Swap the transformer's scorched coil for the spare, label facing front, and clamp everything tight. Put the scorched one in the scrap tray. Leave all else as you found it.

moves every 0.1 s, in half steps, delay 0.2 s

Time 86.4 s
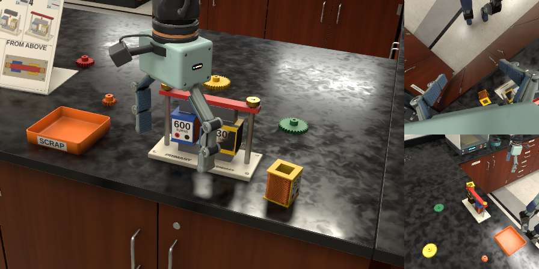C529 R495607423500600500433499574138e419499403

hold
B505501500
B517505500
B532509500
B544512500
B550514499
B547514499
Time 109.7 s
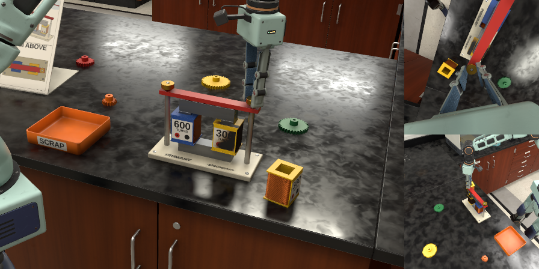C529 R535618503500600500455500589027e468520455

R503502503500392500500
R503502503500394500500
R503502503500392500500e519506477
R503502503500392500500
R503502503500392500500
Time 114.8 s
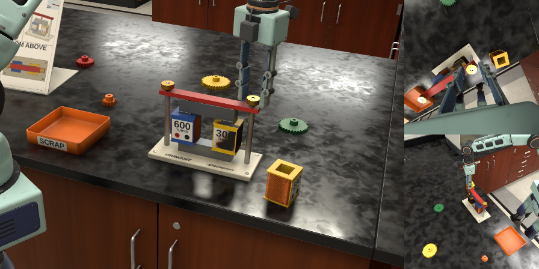C529 R536618503500600500575500433042e459523470

R500500500
R500500500500498500460
R500500500500500500460
R500500500500500500460
hold
hold
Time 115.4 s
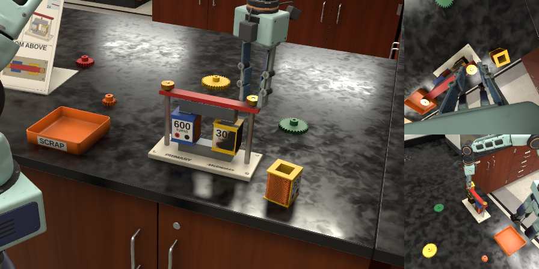C529 R536618503500600500573500431030e459523470

hold
R500500500500482500500
R500500500500450500500
R500500500500422500500
R501500499500406500500
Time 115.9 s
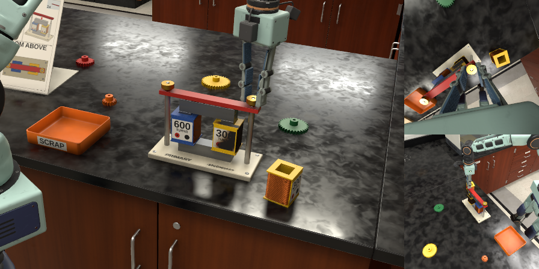C529 R535618503500600500577500436027e459523470

R501500499500394500500
R501500499500394500500
R501500499499392501500
R503500500499392501500
R503500500500392500500
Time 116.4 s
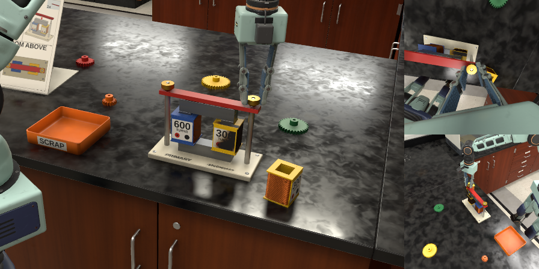C529 R535618503500600500598500519027e462521465

R503500500500392500500
R503500500499394501500
R503500500499394501500
R503500500499392501500
R503500500500392500500
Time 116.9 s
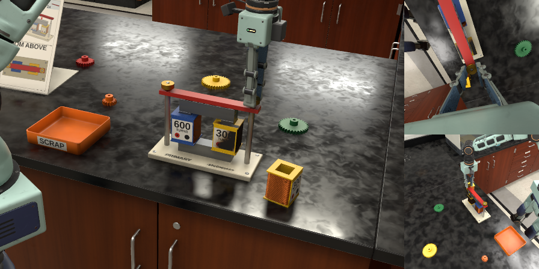C529 R535618503500600500535500594027e465520459

R503500500500392500500
R504500501499392499500
R504500501499394499500
R504500501500394500500
R503500503500392500500
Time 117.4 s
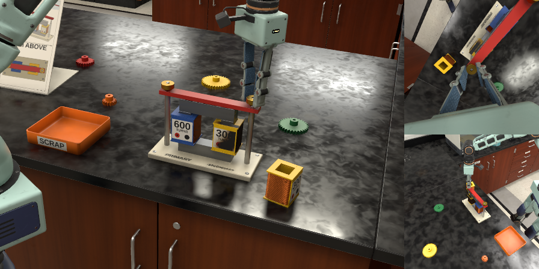C529 R535618503500600500438500578027e469520453

R503500503499392499500e519506477
R503500503499390499500
R501500501500392500500
R501500501500392500500
R501500501500392500500
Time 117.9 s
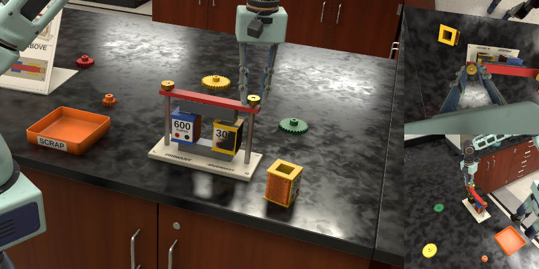C529 R535618503500600500401500487027e474521447

R501502501500392500500
R501502501500392500500
R501502501500400500500
R501502501500414500500
R501502501500442500500
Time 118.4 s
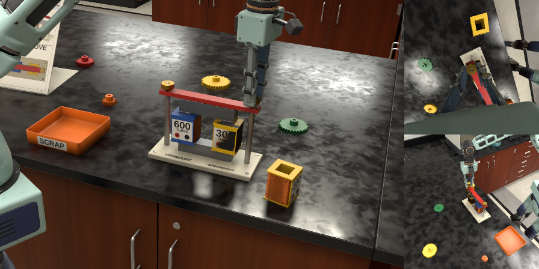C529 R535618503500600500459500409027e478523442

R501502501500474500500
R501502501500494500500
hold
hold
R501502501500502500515
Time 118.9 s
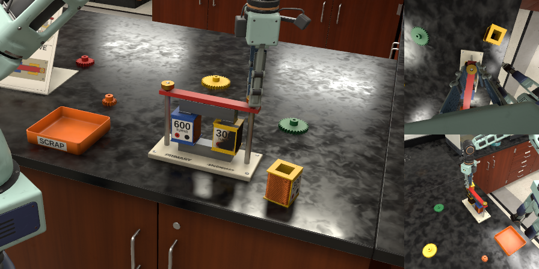C529 R535618503500600500503500400027e480525440

hold
hold
R499500499500500500500
R499500499500518500500
R500500500500550500500
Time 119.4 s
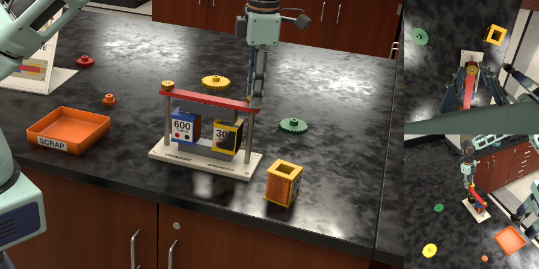C529 R536618504500600500503500400042e480525440

R500500500500580500500
R500498500500598500500
R500498500500606500500
R499500501500608500500
R499500501500610500500
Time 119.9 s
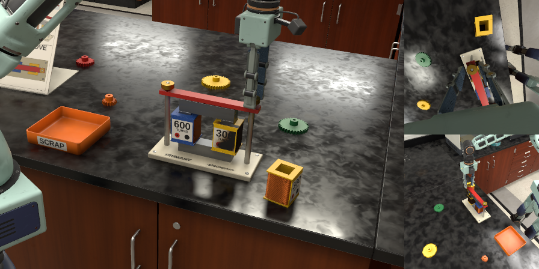C529 R536618503500600500451500413042e477523443

R500500500500612500500
R500500500500610500500
R500500500500608500500
R500500500500608500500
R500500500500608500500
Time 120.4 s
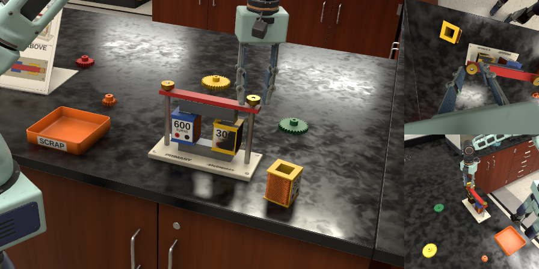C529 R536618503500600500400500499042e473521449

R500500500500610500500
R500498500500610500500
R500498500500608500500
R500500500500608500500e489500514
R500502500500612497500
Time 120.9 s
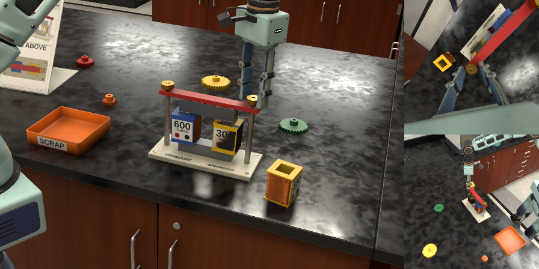C529 R536618503500600500449500586042e469520454

R500500500499608499500
R499498501500600500500
R500500500501586499500
R500502500501560499500
R500500500500526500500
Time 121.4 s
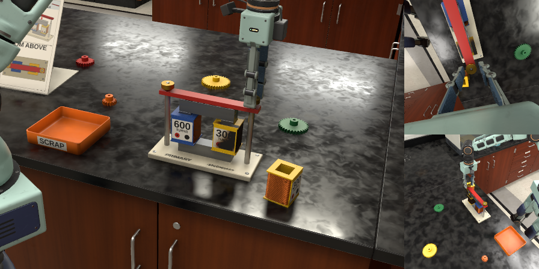C529 R536618504500600500546500589042e465520460

hold
R500500500500500500500
hold
hold
R500500500500500500460
R500500500500500500460
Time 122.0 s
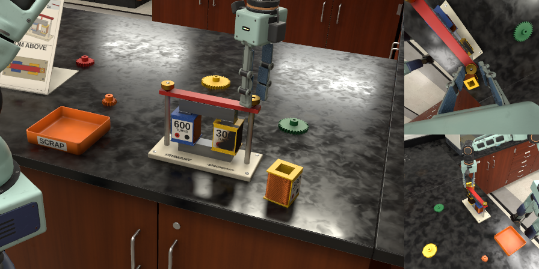C529 R535618503500600500569500573042e464520461

R500500500500500500460
hold
hold
hold
R501500501500482500500
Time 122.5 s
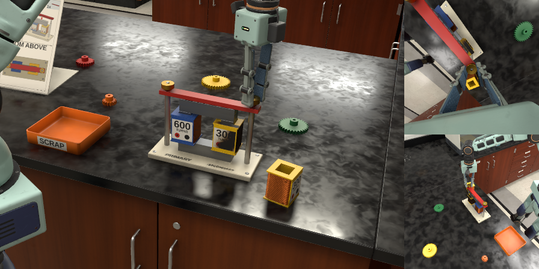C529 R535618503500600500569500573027e464520461

R501500501500452500500
R501500501500426500500
R501498501500408500500
R501498501500398500500
R501498501500396500500
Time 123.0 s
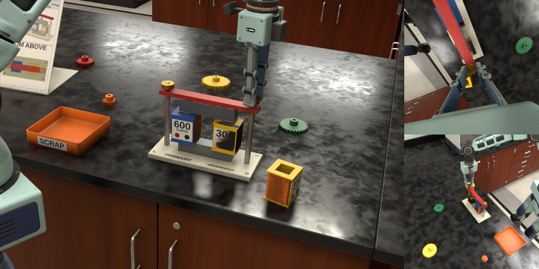C529 R535618503500600500542500591027e465520459

R501498501499398501500
R501498501499398501500
R501498501500394500500
R501498501500396500500
R503496500500398500500
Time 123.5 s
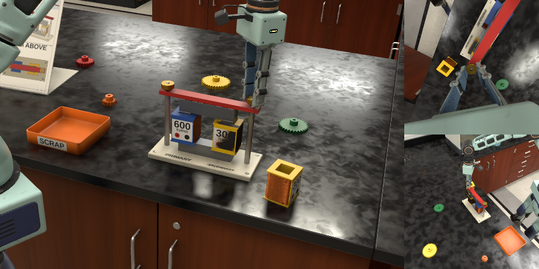C529 R535618503500600500449500586027e469520454

R503496500500396500500
R501496501500396500500
R501496501500396500500
R503496500500396500500
R503496500500398500500e518508475
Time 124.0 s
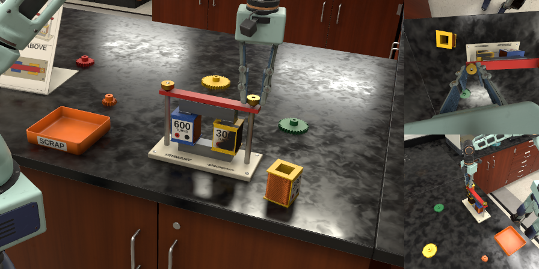C529 R535618503500600500400500505027e472521449

R503494500500396500500
R503494500500396500500
R503494500500404500500
R501496501500420500500
R501500501500446500500
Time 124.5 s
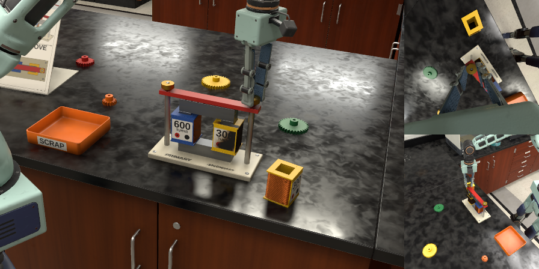C529 R535617503500600500441500419027e477523443

R501500499500476500500
hold
hold
R501500501
R501492501
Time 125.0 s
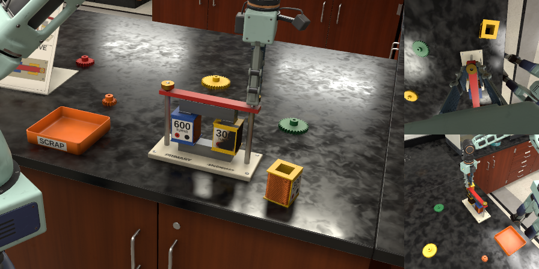C529 R535617503500600500480500402027e478524441

R501480501
R500468500
R500460500
R508466494500508500500
R523482481500524500500
R543504463500546500500
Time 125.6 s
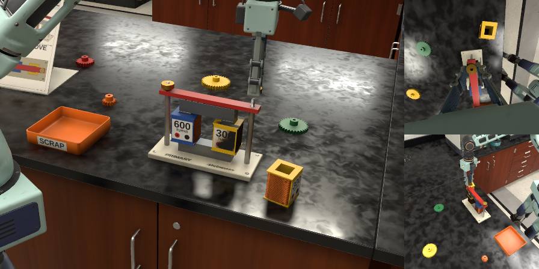C529 R536611503500600500479500402027e477522441

R558526450500568500500
R563542444500584500500
R565548443500594500500
R563552444500598497500
R559552452500598497500
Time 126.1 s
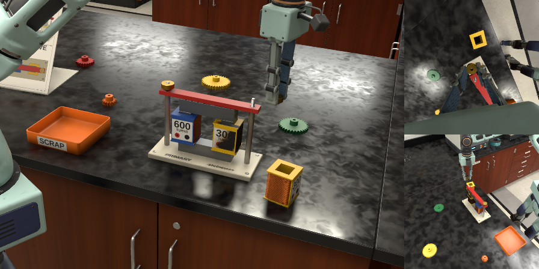C529 R548614493499600500435500424027e481526440

R557556452499600499500
R555560453499600499500
R551564455500598497500
R550568456501598499500
R546576460501596499500
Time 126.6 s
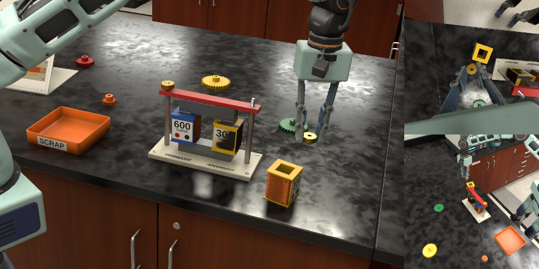C529 R564629479499600500400499509027e489536442

R541586465499594499500
R530580476499578499500
R518568487500560497500
R507550493500538497500
R500528497
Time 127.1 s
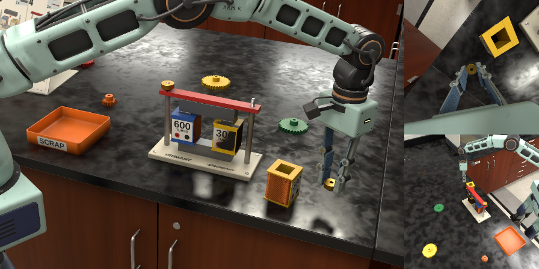C529 R576650469499600500443500582027e497553444

R500514500
R500510500
R500510500
hold
hold
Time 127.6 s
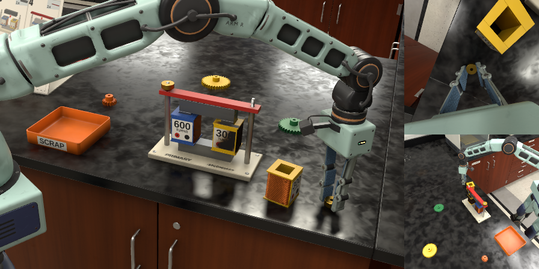C529 R577658469500600500457500590027e499557445

R500504500500500500519
hold
hold
hold
hold
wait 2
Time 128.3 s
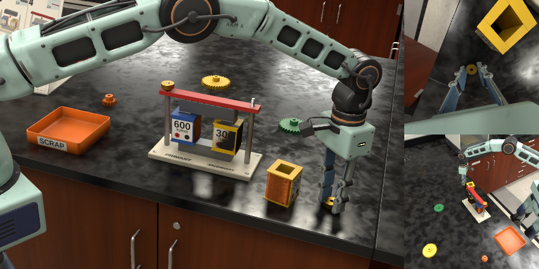C529 R577659469500600500457500590037e499557445

hold
R500488500
R500466500
R496440502500510500500
R489416506500524500500
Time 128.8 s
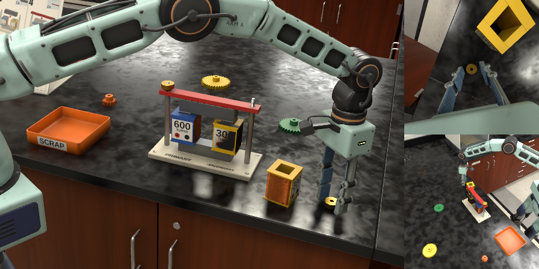C529 R577657469500600500457500590046e499557445

R474408516500534500500
R460408525500542500500
R446416534501546501500e455428510
R438424540501548501500
R429434543499550501500
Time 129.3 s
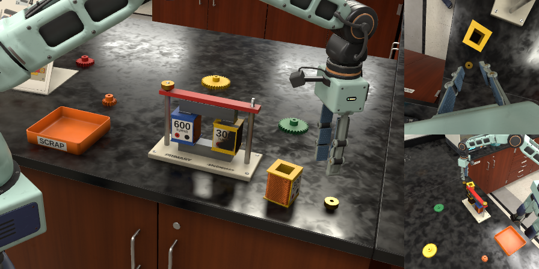C529 R570635473501600500485500599046e491542446

R424442546499552501500
R419448551501554501500
R418454549501554501500
R417458551499554501500
R415462552499556501500
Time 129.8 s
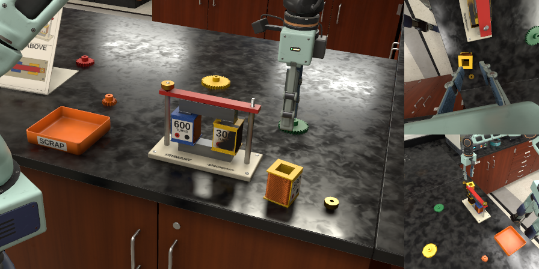C529 R549618485501600501533499594046e474523451

R414466554500556503500
R414470554500556503500
R411474554500556500500
R411478554500554500500
R411480554501550501500
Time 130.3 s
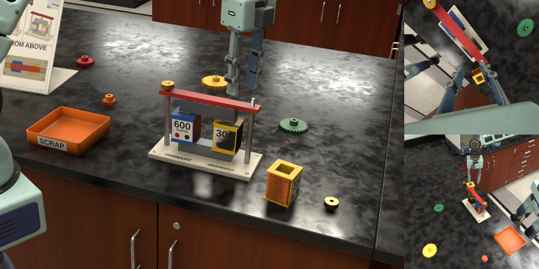C529 R526609499500600500577500564046e456513455

R413484555501550501500
R408488557500548503500
R411492554499544501500
R419500551500538500500
R435510540501530501500
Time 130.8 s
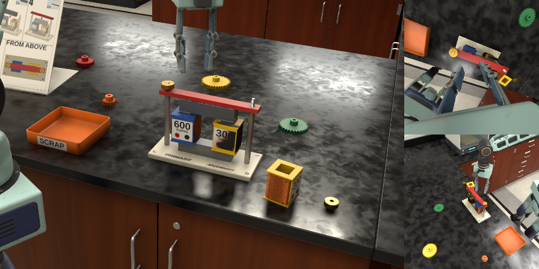C529 R501604514500600500597500522046e441507457

R460518525501520501500
R483524509
R497520500
R500510500
hold
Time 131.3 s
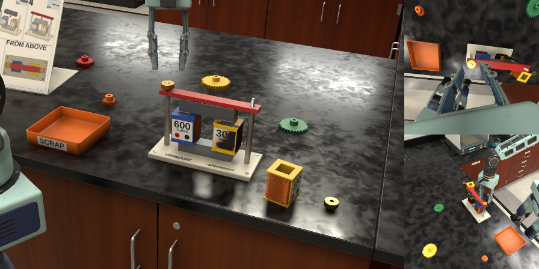C529 R489608521500600500600500503046e435506459

hold
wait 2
R500522500
R499542499
R500548500
R500540500
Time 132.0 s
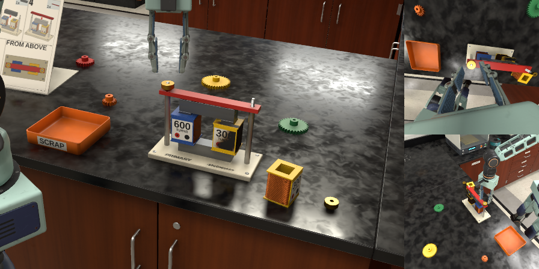C529 R489610521500600500600500503046e436507460

R499522499
R500506500
hold
hold
R500500500500500500460
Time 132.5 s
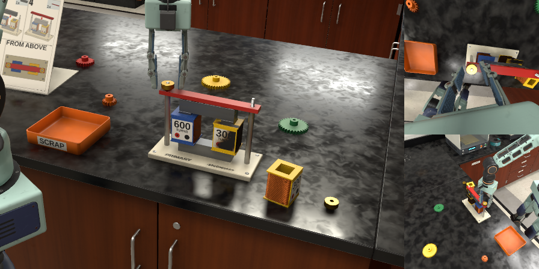C529 R488619521500600500600500503046e437509463

R500500500500500500460
R500500500500500500460
hold
hold
R500500500500500500460
R500500500500500500464
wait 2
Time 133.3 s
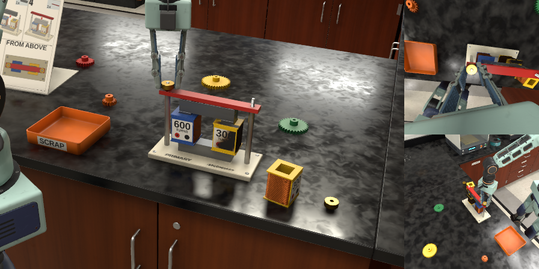C529 R488619521500600500600500503028e437509463

hold
R500500500500482500500
R500500500500450500500
R500500500500422500500
R500500500500404500500
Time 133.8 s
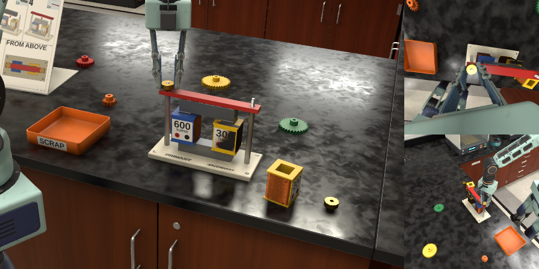C529 R488619521500600500600500508027e437509462

R501500501499394501500
R501500501499392501500
R501500501500394500500
R501500501500392500500
R501500501500394500500
